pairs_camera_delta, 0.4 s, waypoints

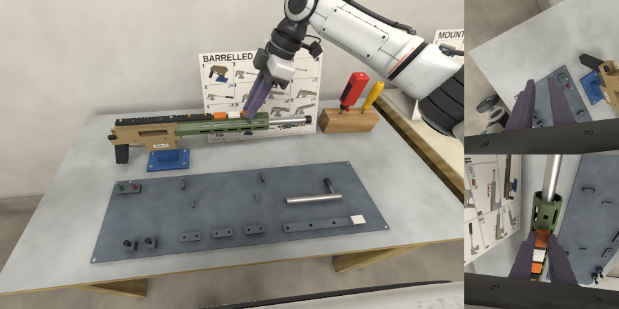R 48 -124 550, -35 62 71, 11 77 -62, 21. L -427 51 321, -3 36 93, 25 -90 35, 22. Base. Head -6 51. Camera 1345, 0 -63 -77

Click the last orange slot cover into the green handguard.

R: position x=+0 y=+4 z=+5 rotation rx=-0.2 ry=+0.7 rz=-0.4 grip=-21 | L: position x=+1 y=+0 z=+2 rotation rx=-0.5 ry=-0.2 rz=-0.4 | base forward=+0 left=+0 turn_left=+0.0
